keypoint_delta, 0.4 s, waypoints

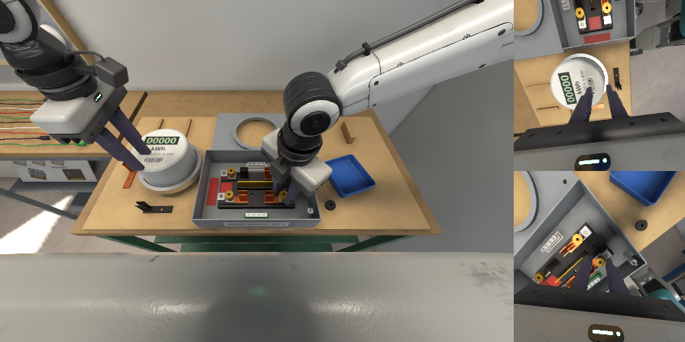R 67 397 187, 0 100 0, 64 0 -77, 32. L -264 309 234, 0 100 0, 0 0 -100, 34. Base. Head 0 57. Camera 474, 0 84 54, 100 0 0

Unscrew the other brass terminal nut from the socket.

R497484501501500500500500499 B500500500 E500499
